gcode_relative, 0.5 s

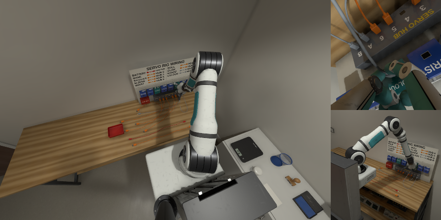R 706 -216 161, 66 0 -75, 75 -1 66, 38, tips 0 28 100, 9 -2 147, 16 22 108, -15 20 107, -8 -3 147. Camera 10 162 950, 53 -18 -83, -33 -95 0

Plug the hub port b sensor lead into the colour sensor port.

G91 G1 X12.1 Y-0.3 Z1.8 A-0.7 B-0.1 C0.0 S38.0
